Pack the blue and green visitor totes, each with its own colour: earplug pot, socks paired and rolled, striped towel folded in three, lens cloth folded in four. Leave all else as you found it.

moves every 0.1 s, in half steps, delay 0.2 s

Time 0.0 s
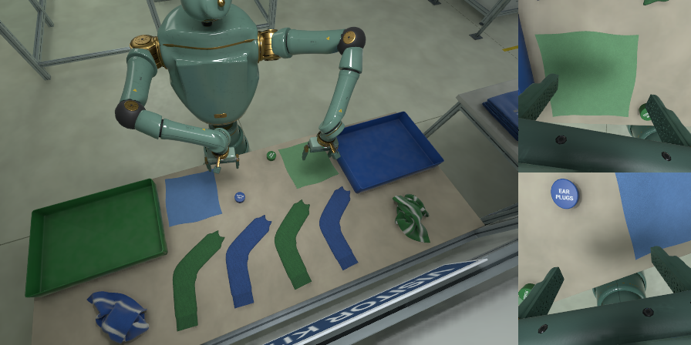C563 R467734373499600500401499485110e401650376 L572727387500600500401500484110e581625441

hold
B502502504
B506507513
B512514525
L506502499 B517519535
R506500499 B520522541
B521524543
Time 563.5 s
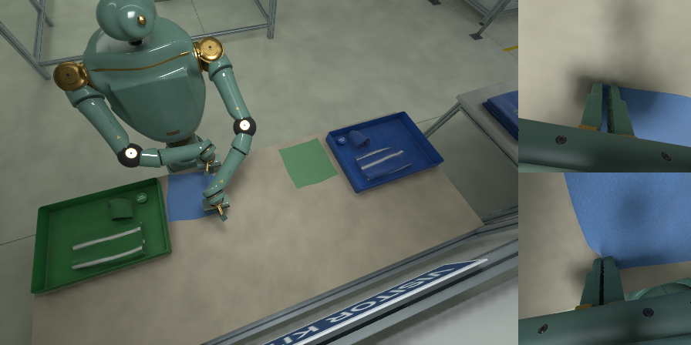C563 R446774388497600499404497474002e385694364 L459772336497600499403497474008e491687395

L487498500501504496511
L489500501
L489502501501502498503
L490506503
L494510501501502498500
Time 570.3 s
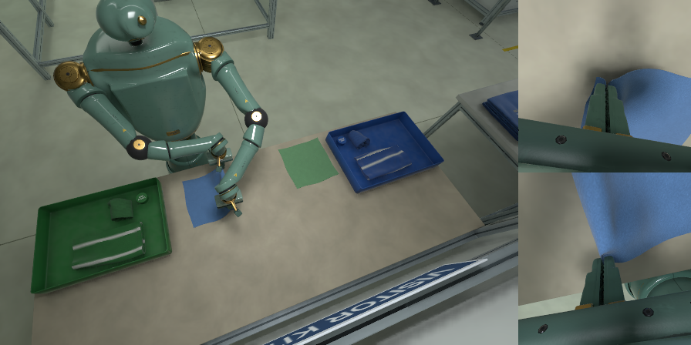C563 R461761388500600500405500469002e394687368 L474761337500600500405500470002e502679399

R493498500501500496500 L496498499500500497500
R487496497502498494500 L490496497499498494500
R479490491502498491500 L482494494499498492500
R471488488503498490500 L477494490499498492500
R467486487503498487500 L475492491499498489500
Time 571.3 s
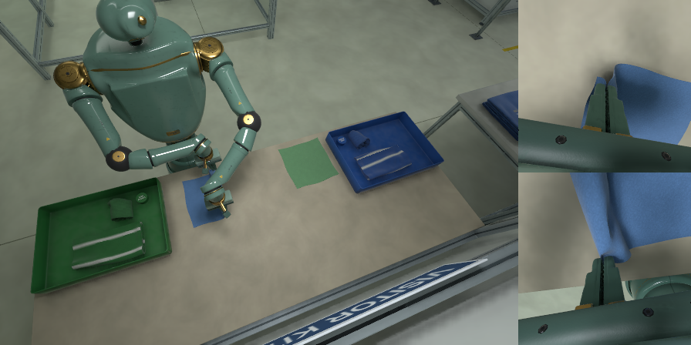C563 R451757385515599503406515468002e380688356 L466759334512599499406511468002e495677393

R463498489500498490500 L470500490499498492500
R464500488500500490500 L470500490499498492500
R464500488500500490500 L472500491499498492500
R464500488500498490500 L472500491497500490500
R464504488502498491500 L472504491497500490500
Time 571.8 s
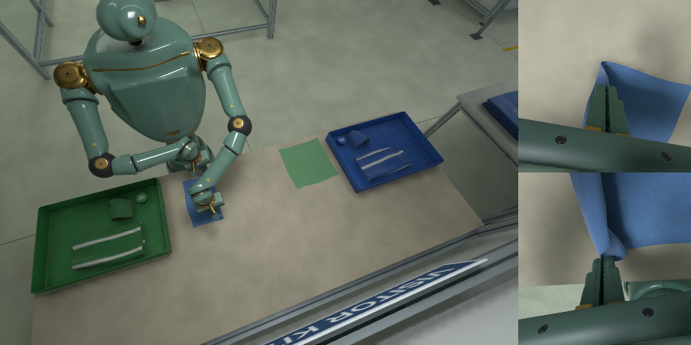C563 R442756381524597504409524467002e366689350 L459759331519598498408517466002e486677389

R466510489502500491500 L473508489499500492500
R469514488501500488500 L475510491499500492500
R469516488501500488500 L475512491497500490500
R467518487500500490500 L473512492497500490500
R467518490500500490500 L473512492497500490500
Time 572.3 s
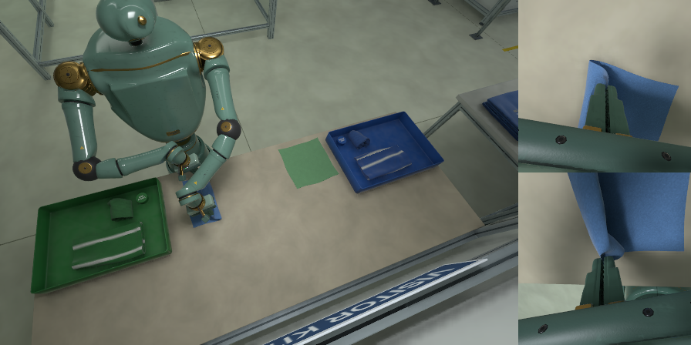C563 R434758378533594505412533467002e352692348 L452761328527596497409524466002e476679385

R467518490502500491500 L476514492496500492500
R470518490502500491500 L476514492498500493500
R475518491500500493500 L480514493499500494500
R479520491499500494500 L482516494499500494500
R482520494501500496500 L486516495
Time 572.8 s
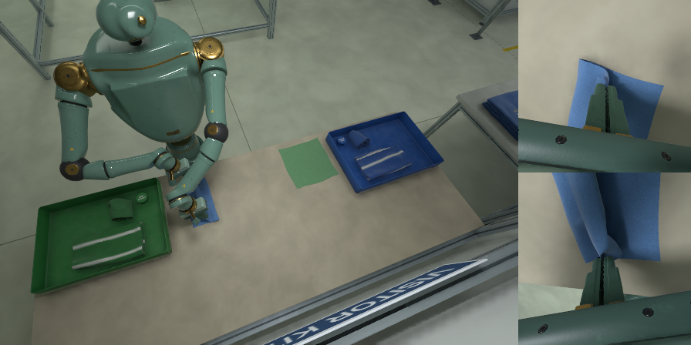C563 R426763375540591506414540467002e338695349 L446765326534594495411530465002e464682384

R485520496 L485516496500500497500
R485520496502500497500 L488516496501500496500
R485520496 L488516496
R488516496 L490512497
R492510497 L493508500
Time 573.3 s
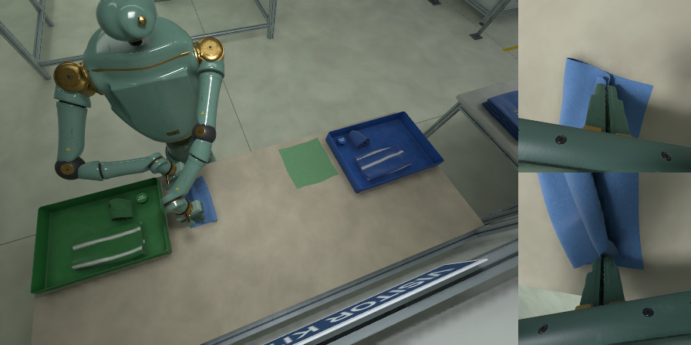C563 R421769373543590507416543467002e331697351 L442769324537593496413533465002e452686385

hold
R499500502500500497500
hold
hold
hold
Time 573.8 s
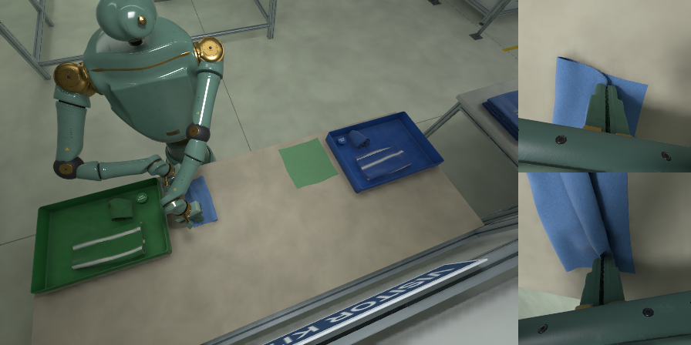C563 R420770373544589507416544467002e329698352 L441771324537593495413534465002e446688387

R503498502
R504496505 L500498500
R505496506 L500496500
R505496509 L500496500
R505494509 L503496500
R505494509
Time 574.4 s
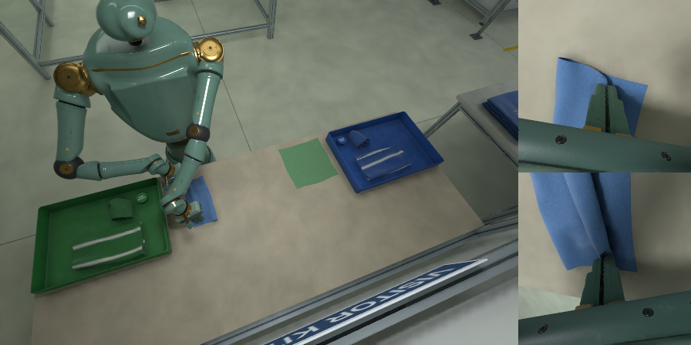C563 R420770374545589507417544467002e330698352 L441770324537593495413534465002e446688387

R504498508
R502504507500500503515 L500502500500500500514
R498506503499500504505 L500504500499500502505
R497506500497502508495 L497504500498502506495
R497504498495502514500e526492489 L497502498495502509500
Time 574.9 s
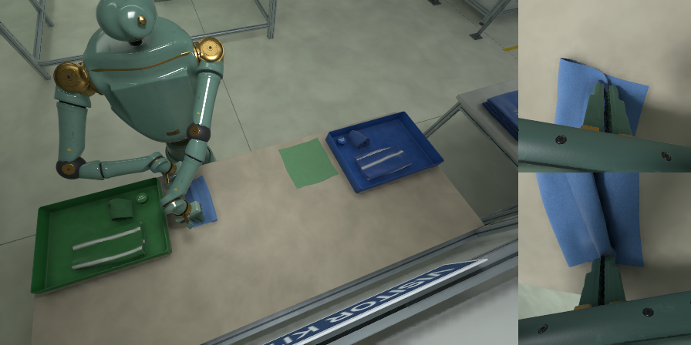C563 R422770376544589507416544467016e331699353 L441770324537593495413534465016e446687387

R497502498493500520514 L496500499496500512512
R494500498491500521500 L494500498495500514500
R493500500494500521519 L494500498495502516504
R490500497494502521500 L490500497495502516500
R486500495493502520500 L485500496495502514500
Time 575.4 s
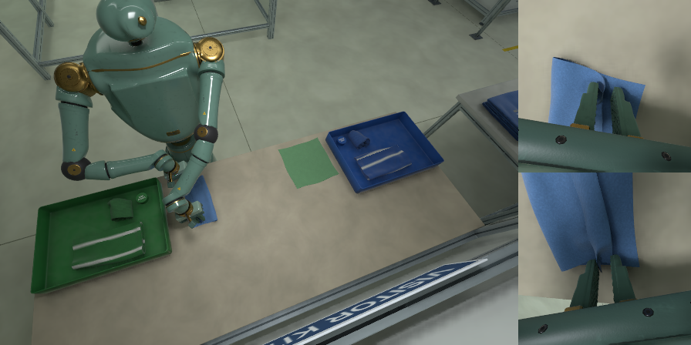C563 R421771375532595502411531466018e338698351 L440771323530595492410525465017e454687386

R479502491493500520500 L476500492495502514500
R475500491493500520500 L469500488495500516500e501494498
R471500488493502520500 L466500489495500516500e497496498
R470498490494500518500 L467496487493502515500e497498500
R475492491496500515500 L472490491495502514500e503498500
